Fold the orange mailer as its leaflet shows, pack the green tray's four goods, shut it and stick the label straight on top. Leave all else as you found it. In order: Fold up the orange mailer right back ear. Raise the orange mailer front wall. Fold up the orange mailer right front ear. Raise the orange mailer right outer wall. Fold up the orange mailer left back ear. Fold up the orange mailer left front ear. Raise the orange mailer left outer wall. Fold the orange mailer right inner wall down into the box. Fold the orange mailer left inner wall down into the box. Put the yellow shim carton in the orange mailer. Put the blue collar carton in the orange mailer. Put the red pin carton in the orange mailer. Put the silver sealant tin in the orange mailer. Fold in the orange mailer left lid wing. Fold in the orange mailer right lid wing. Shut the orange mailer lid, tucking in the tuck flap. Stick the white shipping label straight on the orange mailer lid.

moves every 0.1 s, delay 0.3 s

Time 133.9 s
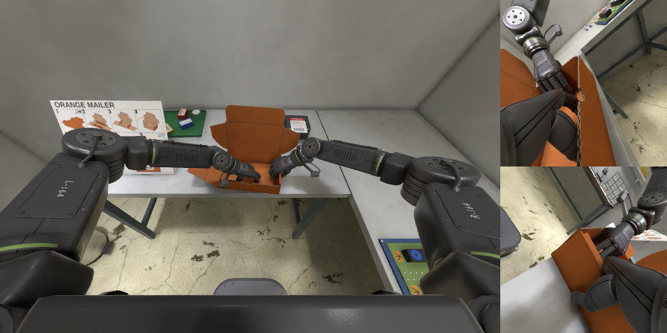C552 R528642352497598520401500485013t519531604i518556604m503558606r489547599l477543588e593570296 L496644343502600501402502478062t511503603i520429605m506427605r492467555l482467550e419562306 E500552

R503460498496505500500t498499500r501502501l501503501e509476499 Lt503495500i500497500m498502502
R506473497492509500500i500497500m500498500r500499500 Lt503495500i501495501m498503502
R508486495488514500500i500492501 Lt502495500i500494500m499504502
R510495495486516500500i500491501 Lm499504502
R509502495487516500500i500495500 Lt501496501i500497500m499504502
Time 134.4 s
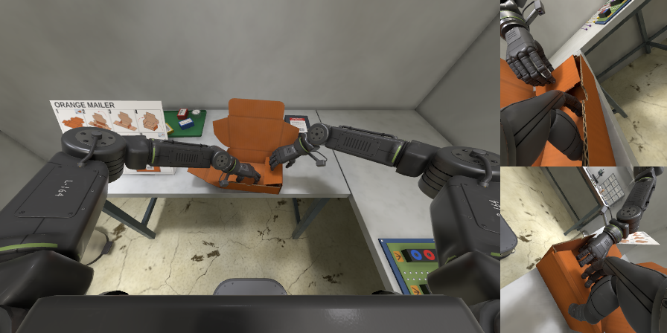C552 R529624352498598519401500489043t513515604i518576605m503564605r490565602l476566592e598560295 L495644343501600501402502479051t514494603i519434605m505426605r492467555l482467550e419561306 E500552

R507508496490512500500 Lm499504502
R505513497494508500500i500499499 Lt500496501m499505502
R503517498 Lt500495500i500501500
R502522499498502499500
R502526499i500497501 Lt499496500m499506501
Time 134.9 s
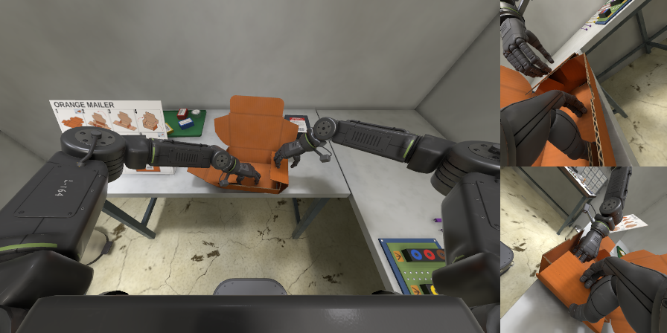C552 R532623350499600502400499509038t513515604i518568605m503564605r489564602l477566592e600559294 L495644343501600501402502478052t514492604i520429605m505427606r492467555l482467550e419561307 E500552

R502528499i500495502 Lm500507500
R503528499 Lm500508500
Ri501490502m500500501 Lt500498501
Ri501490501 Lm500509500
Ri501490501m500502504 Lt501499501
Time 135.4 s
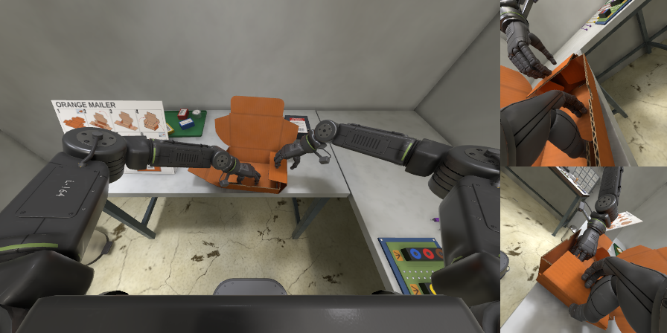C551 R532625351496600501401496512041t513515604i517573604m503564604r489564602l477566592e600561295 L496644344502600501402502478050t513490604i520430605m504426606r492467555l482467550e420562308 E500552

Ri501489501 Lt502500500m500509499
Ri501489500 Lt502501500
Ri501488500m499504504 Lm500509499
Ri501488499 Lt502502500m500504500
Rm499505504 Lt502503500
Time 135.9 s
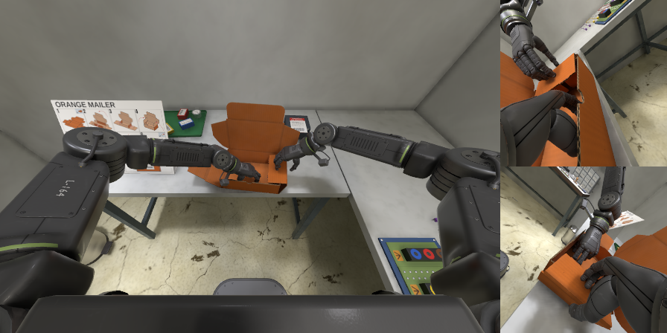C551 R532626350496600501401496512038t513515604i517570606m504562604r489564602l477566592e600562294 L496644344501600500402501479046t512489604i520430605m505431605r492467555l482467550e420561308 E500552

Ri501487498 Lm501500501
R504517500m499507504 Lt503504501m501499501
R503512500i501486498m498507505 Lt503505501m501498501
R501507500m498508505 Li500500501m500497501
R498505500m498509505 Lt503506501m500496501
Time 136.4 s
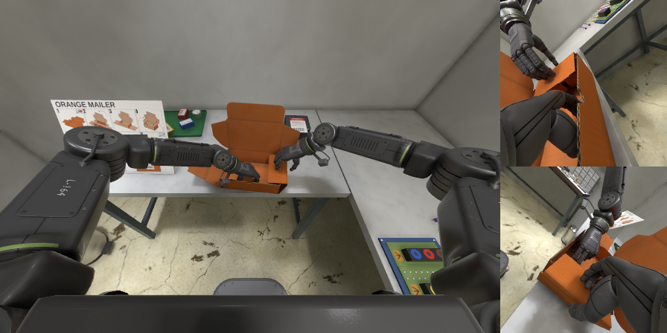C551 R532626350496600501401496512037t513515604i518569606m504561603r489564602l477566592e600562294 L496644344500600500402500478044t512489604i520429605m505435605r492467555l482467550e420561308 E500552

R494504501m498510505e493494507 Lt503507500m500495501
R491506501i499496499m499511504 Lt503507500i500499500m500494501
R489507502i499502500m499512504 Lt503508500m500494501
R489510501i499507501m499513504 Lm500494501
R491512501m499511503 Li500497500m500493501
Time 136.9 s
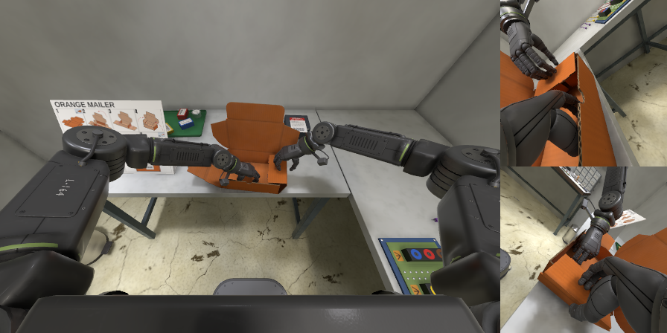C552 R531626350498600501401498512030t513515604i519556604m503559605r489564602l477566592e598560295 L495644344500600500402500478045t513490605i520431606m505433605r492467555l482467550e419561307 E500552

R494512500 Lt502508500
Li500497500m500493501
Lt502509500m500493501
Rm500504502 Li500497500
Ri500501501m500502501 Lm500493501
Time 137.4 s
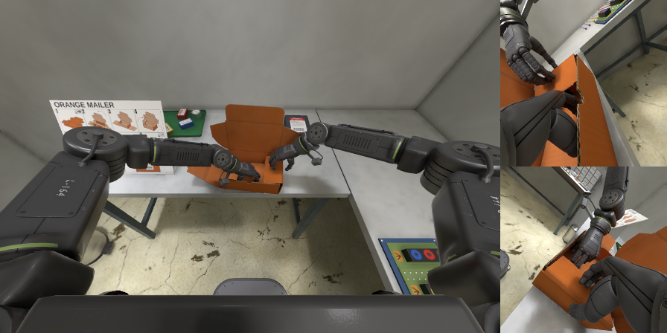C552 R527627350499600501401498512037t513515604i517563605m503567606r489564602l477566592e596560296 L495644344500600500402500479047t513490605i520430605m506431605r492467555l482467550e419561307 E500552

Rm501499500 Lt501510499
R499508499m501497500
R496510500m501496499 Lt501511499
R494511500i501502501m501495499 Li499498500
R494513500i501503501m500495498 Lm499493501
R495515500i501504501m500495498 Lt502508499
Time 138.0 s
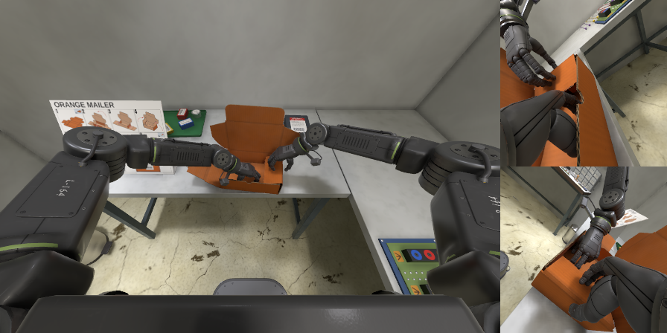C552 R527627350498600500401498512038t513515604i517562605m503570608r489564602l477566592e596560296 L495644343500600499402500479048t513491604i520429605m505430605r492467555l482467550e419561307 E500552

R497517500m500496499 Lt502507499m500493502
R498517499i500503501 Lt503506499
Lt503505499i500498500
Rt500505500i499498500m500500502r500496500l500497500 Lt504504499
R502514499t501513498i499492499m500499502l500495500 Lt504503499
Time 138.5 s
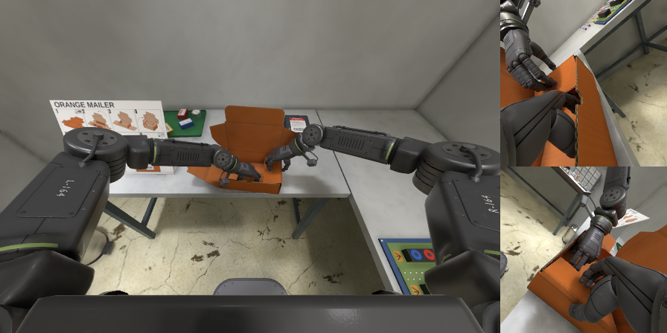C552 R524629351498600501401498512037t513515604i518564605m504564604r489564602l477566592e595562298 L496644344501600499402500479051t512493604i520429605m505429605r492467555l482467550e420562307 E500552

Rt502522495i499487497m500497501r500496500 Lt504502499
Rt502523494i499486497 Lt505502499
Rt502520495
Rt502518496i499488498m500497502
Rt501516497i500489499
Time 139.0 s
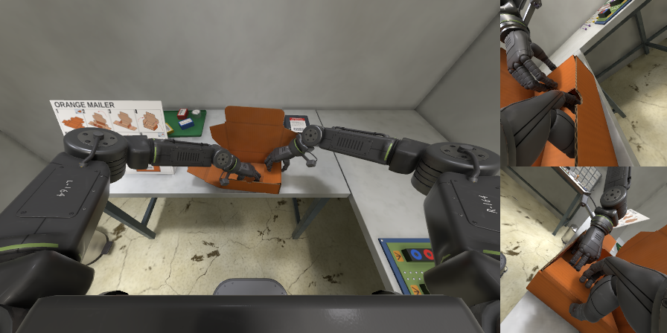C552 R524629351497600501401497512035t513517604i518566605m504563602r489561602l477561592e594562298 L496644344501600500402501479048t511490603i520430605m505429605r492467555l482467550e420562307 E500552

Rt501511498i500491499m500499502
R502510499t501509499i500493499 Lt504506500m500493503
R501507499t501507499i500494499m500500502
R500504499499499497500t501506499
R500501499t500505499
R499500499
Rt500507499 Lm500492503
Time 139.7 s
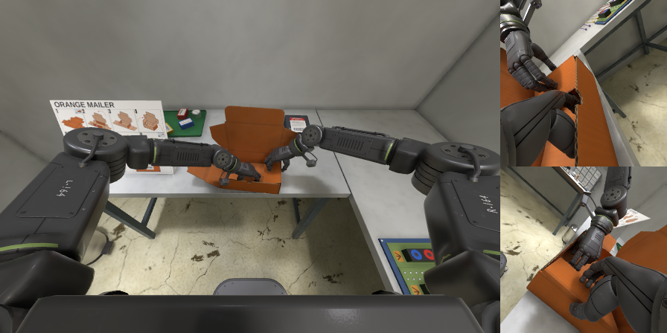C552 R524629350498600501401498512035t513516604i518565605m504563603r489561602l477561592e594562298 L496644343501600500402501479048t512490603i520429605m505430605r492467555l482467550e419561306 E500552

Li500499501
Rr500499500
Rt500506499 Li500500501m500491503
Rt500505499i500497500
Rt500504499i500498500
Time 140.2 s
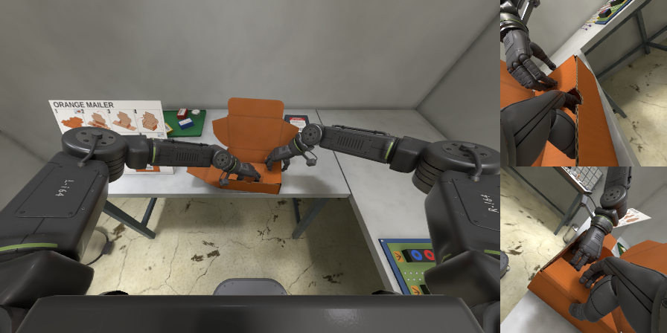C552 R524628350499600500401499512035t513516604i518563605m504563604r489559602l477561592e594561297 L495644343501600500402501479049t512491603i520428606m506430605r492467555l482467550e419561306 E500552

Li500500499
Rt500503500m500501501 Lt504503500i500501499m499490502
Rt500505500
Rt501507499i500497500m500500501 L496504498
R499503499l500499500 L496493500
Rt500505499 L495479503t503503500m499490502
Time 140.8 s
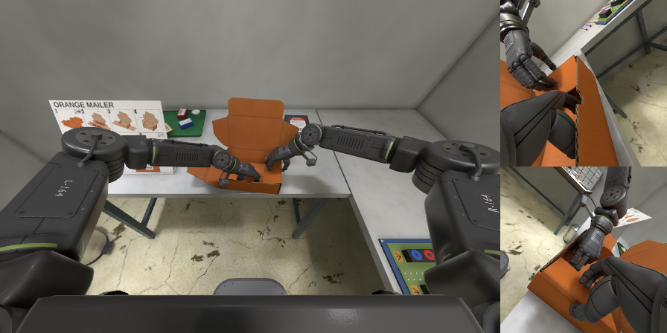C552 R524628350499600500401499512035t513515604i518563605m504563604r489559602l477561592e594561297 L495644343502600500402502479049t512491603i520429605m506430605r492467555l482467550e419561306 E500552

Rt500503500i500498500 L494465507e493476500
Rm500500501 L492455510t499500501m500505499e489474498
Rt500501500 L489451512t498499501m501508498e488476497
Ri499500500 L483455518501503500500t497499501e486486495
L474464525502509500500m500504499e488499495
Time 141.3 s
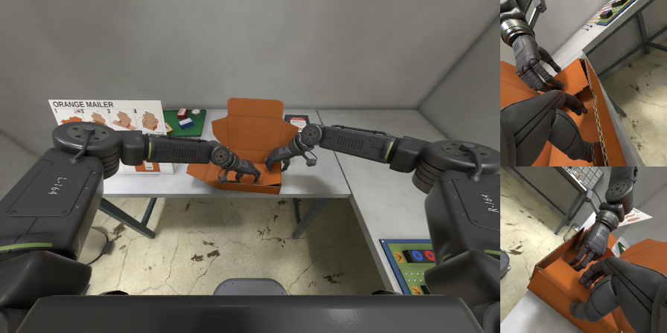C552 R524629349500600500401500511034t513516604i518562605m504564605r489559602l477560592e594561297 L494637344500600500402500478056t515493603i520430605m505421607r492467555l482467550e417554305 E500552

Rt500501500 L466476532504514500500
L461486536505518500500
L460495536505519500500
Rt500501500 L462502534504519501500
Rm500501500 L469510527501516501500
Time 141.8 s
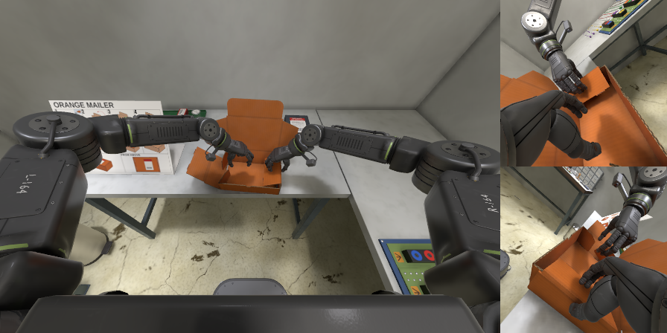C552 R524629350500600500401500511034t513516604i517562605m504564605r489559602l477560592e594561297 L485621354500600503401500488050t512492604i520429605m505429605r492467555l482467550e412554303 E500552

Rt500501500 L481518515498510501500
L491523505496505501500
L497522500496501501500
L499518499497500501500
L500516498497500500500
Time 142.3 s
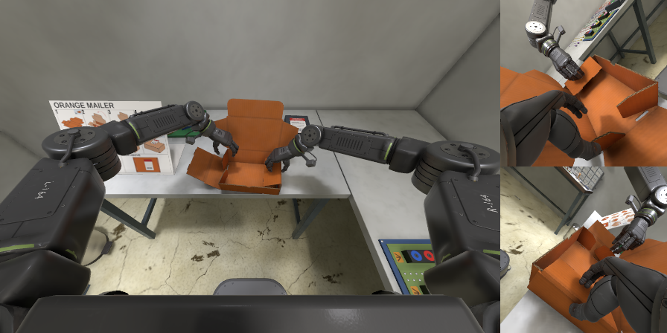C552 R524629349500600500401500511035t513516604i517562605m504564605r489559602l477560592e594561297 L472623366501600505401500510050t512492604i520429605m505429605r492467555l482467550e417561305 E500552

L500512498498500500500
Ri501501500 L500508498
hold
hold
hold
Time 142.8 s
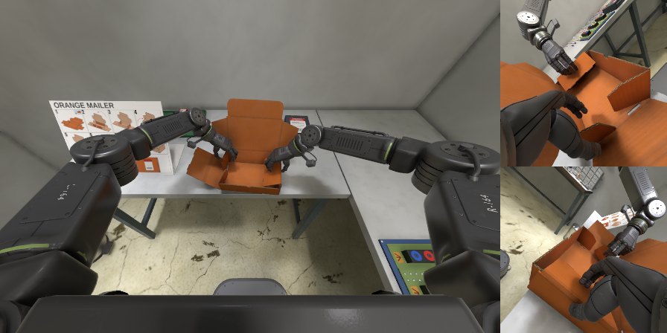C552 R524630349500600500401500511035t513516604i517562605m504564605r489559602l477560592e594561297 L471632366500600500401500512050t512492604i520429605m505429605r492467555l482467550e422566306 E500552

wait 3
L499499498
hold
hold
L499499498
hold
hold
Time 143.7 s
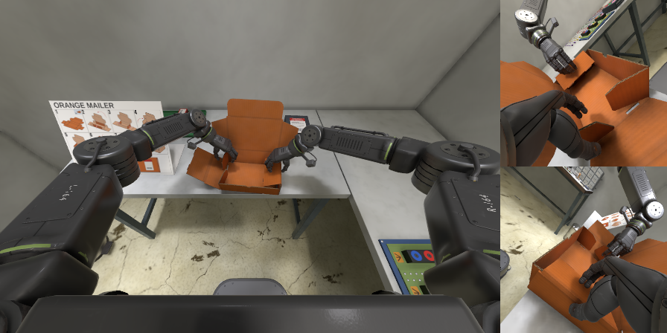C552 R524630349500600500401500511035t513516604i518563605m504564605r489559602l477560592e594561297 L471632366500600500401500511050t512492604i520429605m505429605r492467555l482467550e423566306 E500552

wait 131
L499499497t500495500i500505500m500505500
L499499496500499500500
L499499496t500495500i500505500m500505500
L499499496499499500500t500496500i500505500m500505500
Lt500496500i500505500m500505500
Lt500496500i500505500m500505500
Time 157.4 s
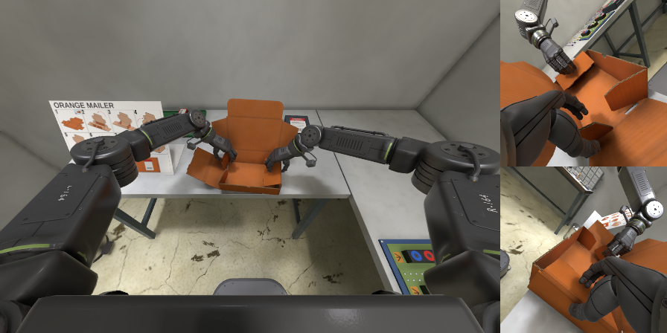C552 R524630349500600500401500511035t513516604i518563605m504564605r489559602l477560592e594561297 L471632365500600500401500511041t512488604i520434605m505434605r492467555l482467550e421566305 E500552

Lt500496500i500505500m500505500
Lt500496500i500505500m500505500
Lt500496500i500505500m500505500
Lt500496500i500505500m500505500
Lt500495500i500505500m500505500
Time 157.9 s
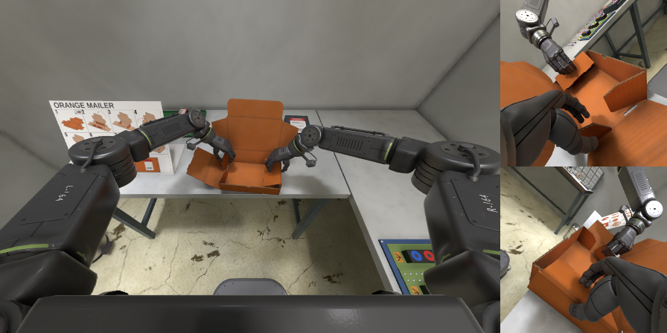C552 R524630349500600500401500511035t513516604i518563605m504564605r489559602l477560592e594561297 L471632365500600499401500510028t513482605i520442605m505442605r492467555l482467550e421566305 E500552

Lt500495500i500505500m500505500
Lt500495500i500505500m500505500
Lt500495500i500505500m500506500
Lt500495500i500505500m500506500
Lt500495500i500506500m500506500
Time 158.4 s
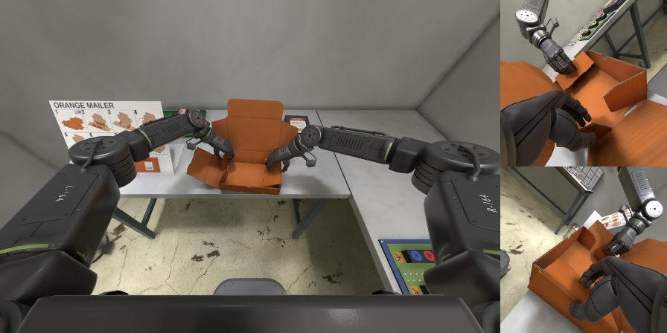C552 R524630349500600500401500511035t513516604i518563605m504564605r489559602l477560592e594561297 L471632365500600499401500510015t513477605i520449605m505449606r492467555l482467550e421566305 E500552

Lt500495500i500506500m500505500
Lt500495500
Lt500498499i500502499m500501499
Lt501483493i498508496m499508495r500500499l500500499
L499500498t504469483i496515492m499516490r500500498l500500498
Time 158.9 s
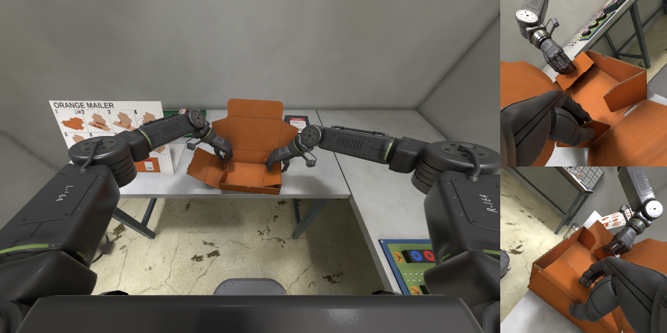C552 R524630349500600500401500511035t513516604i518563605m504564605r489559602l477560592e594561297 L471632365500600499401500510002t513470605i520456606m505456606r492467555l482467550e421566305 E500552

Lt506460474i495518489m498519486r500500497l501500498
Ll501500498
Li495520489m498520487r500500498l501499498
L500500497503500500500r500500498e496496500
L499502494508499500500r500500498l500500498
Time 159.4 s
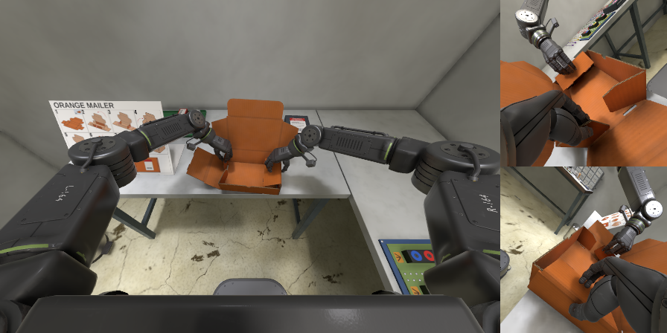C552 R524630349500600500401500511035t513516604i518563605m504564605r489559602l477560592e594561297 L471632364500600499401500510000t512468604i519459605m505458605r492467552l482467548e421566305 E500552

L499504492513499499500
L498506489515500499500i494519489r500500498l500500498
L498507490514500498500
L499508492510500499500
L500508495507500499500r500499499l500499499
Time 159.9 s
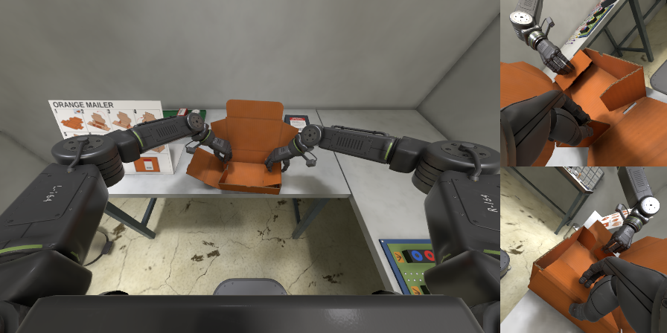C552 R524629349500600500401500511035t513516604i518563605m504564605r489559602l477560592e594561297 L470633363501599511400500510000t512468604i520459605m505458605r492467550l482467545e413564303 E500552

L500509496505500499500
L499509497
L499508498502500500500
Ri500499500 Lt507462475r499499499l500499499
hold
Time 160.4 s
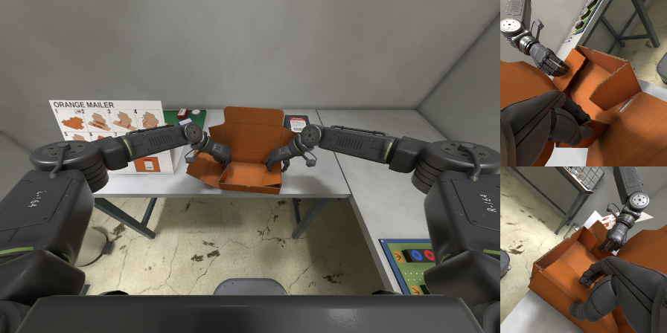C552 R524629350500600500401500511035t512516604i518563605m504565605r489559602l477560592e594561297 L470635362502597522400500510000t512468604i520459605m505459605r492466548l482465544e408565300 E500552

hold
R499500497500501500500
R499499494500503500500t500494501i500506501m500505501r500507501l499507500
R499500492500505500500t500482501i500516501m500517501r500516503l499516499
R500501492500508500500t500476499i500524499m500523500r500527500l500521496
R500501492500509500500t500480498i500518499m500519499r501519499l500520494
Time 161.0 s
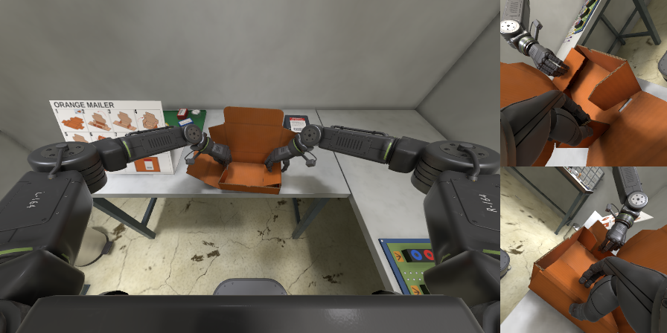C552 R524629349500600500401500512035t512516604i518563605m504565605r489559602l477560592e594561297 L470635362502597524400500510000t512468604i520459605m505459605r491465547l482464543e408565300 E500552

R500501491500510500500i500511498r500515497l500513495
R499501491500511500500e506490497
R499501490500511500500
R498500490500511500500r500502500
R498501489500512500500
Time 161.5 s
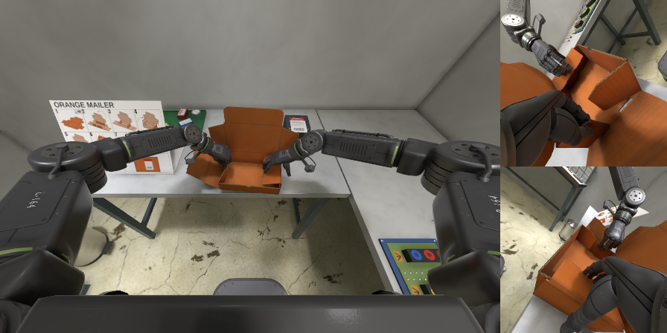C552 R524630346500600500402500522081t512491604i518587605m504589605r490585603l476586587e597560296 L470635362502597524400500510000t512468604i520459605m505459605r491465547l482464543e408565300 E500552

R498501489500513500500
R498502489500513500500
R498502489500513500500
R498502488499513500500
R497501488499514500500
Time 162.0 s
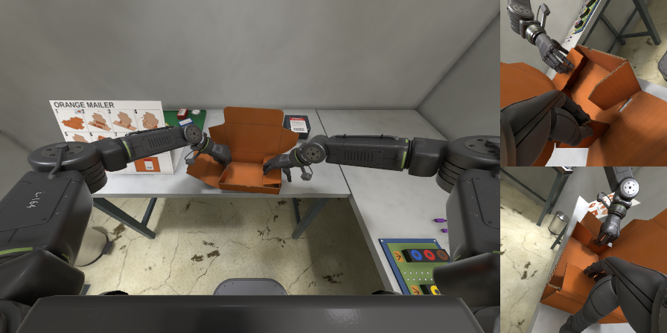C552 R524630342500600501408500540081t512490603i518589604m504590605r489590602l476587586e600555294 L470635362502597524400500510000t512468604i520459605m505459605r491465547l482464543e408565300 E500552

R497500488499515500500
R496500488500515500500m500497501
R496500488500516500500
R494502489502517502500
R493503489504520504500r500499500e503522492
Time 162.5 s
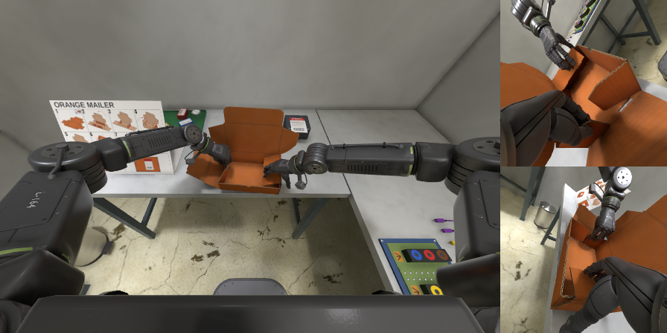C552 R523631337500600500417500556081t512490603i518589604m504591605r489591602l476587586e602555293 L471635362502597524400500510000t512468604i520459605m505459605r491465547l482464543e408565300 E500552

R492504491506521505500m499496501r500498500
R491504493507522506500
R491504495507522505500r500498501
R490503497507522505500m500497500
R490501499504523503500
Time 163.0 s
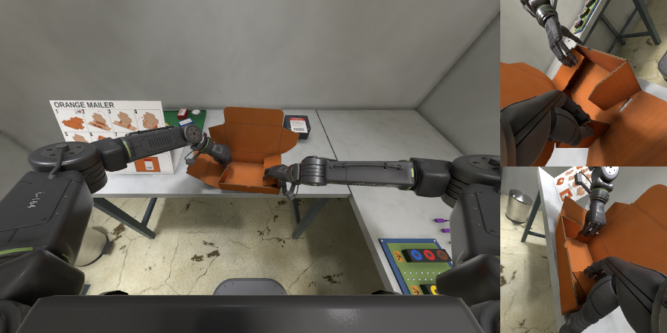C552 R521631333497600504434495575081t512489603i518589604m503590605r489591602l476587586e604563289 L470635362502597524400500510000t512468604i520459605m505459605r491465547l482464543e408565300 E500552

R489500502501523501500
R491500505499519500500m500500499r500498501
R493499509498514499500m500502500
R495499511498511499500
R497499513498509499500e487499511
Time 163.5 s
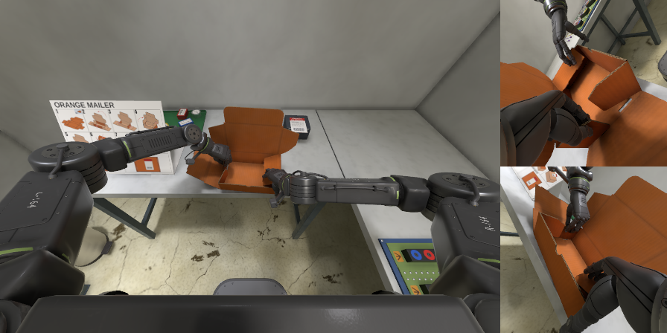C552 R516632333495599513465486593081t512489603i518589604m503587605r490590602l476587586e598575290 L470635362502597524400500510000t512468604i520459605m505459605r491465547l482464543e408565300 E500552

R498500512
R499500512499503500500r499500499
R501500511r499501499
R501500511
R501500510
